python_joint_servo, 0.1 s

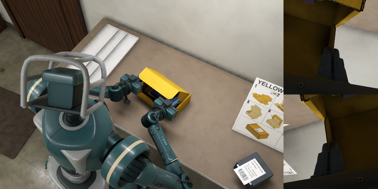R joints 24 30 -58 123 -25 -77 68, 486 -104 143, 93 -1 -37, 2 100 2, 2. L joints 27 32 -61 123 -24 -81 72, 484 113 141, 93 4 -37, -6 100 -3, 2. Torso joints 382. Base. Camera -147 -510 1366, 38 38 -84, 67 -74 -4
right.servo_j([0.421, 0.523, -1.017, 2.149, -0.432, -1.351, 1.179])
right.gripper.move(0.002)
left.servo_j([0.469, 0.555, -1.071, 2.152, -0.423, -1.405, 1.254])
left.gripper.move(0.002)
torso.move(0.382)
base.move(0.000, 0.000, 0.000)

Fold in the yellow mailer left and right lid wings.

right.servo_j([0.334, 0.567, -1.091, 2.089, -0.733, -1.224, 1.359])
right.gripper.move(0.000)
left.servo_j([0.382, 0.584, -1.148, 2.083, -0.729, -1.301, 1.416])
left.gripper.move(0.000)
torso.move(0.381)
